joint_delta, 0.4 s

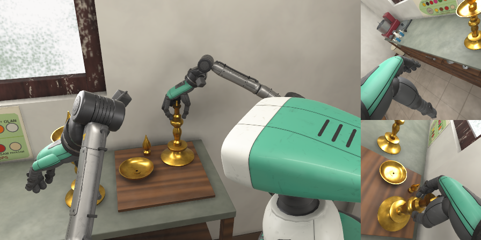R joints 110 86 -71 92 98 -78 -12, 525 -464 985, -2 -1 -100, 95 32 -2, 32, tips 15 23 124, 24 71 125, 7 71 125, -10 40 62, -21 39 56. L joints 117 36 -52 100 72 -114 53, 520 133 1138, 0 0 -100, -100 0 0, 96, tips 15 12 123, 21 -106 124, 4 -106 125, -13 -107 122, -28 -104 102. Torso joints 137. Base. Camera 143 514 1568, 31 -81 -50, -94 -35 -1

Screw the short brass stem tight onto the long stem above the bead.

R548432446346662403152494t500501500i500492500m500499500r500500504l500500503 L500500501501500498501500 B500500500
